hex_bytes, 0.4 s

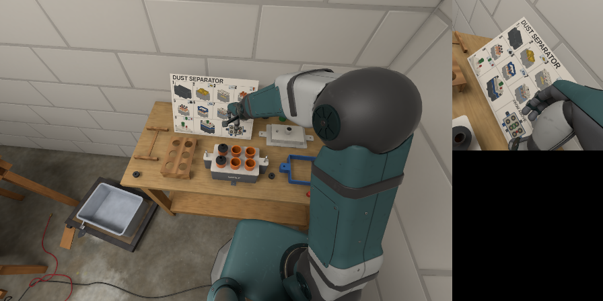R 32 607 506, 0 100 0, -28 0 96, 41, tips 15 19 125, 21 75 125, 4 75 125. Base. Head 21 58. Camera 826, 0 85 53, 100 0 0

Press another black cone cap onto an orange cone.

465A906937F5806990923800800800800800800800800800800800800800800
